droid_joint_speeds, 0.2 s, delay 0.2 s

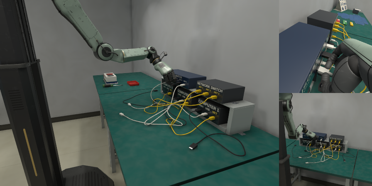R joints -15 27 66 -43 -83 116, 736 19 949, 42 -2 -91, -1 -100 1, 2, tips 22 41 128, 24 71 130, 8 55 75, -14 52 67. Torso joints 794. Base. Camera 207 -922 1211, 28 91 -30, 95 -30 -2

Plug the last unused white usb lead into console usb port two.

[-0.01, 0.00, 0.00, -0.03, 0.03, 0.03, 1.00, -0.004, 0.004, -0.009, -0.001, 0.001, 0.005, 0.000, 0.000, 0.000, 0.000, 0.000, 0.000, 0.000, 0.000, 0.000, 0.00]
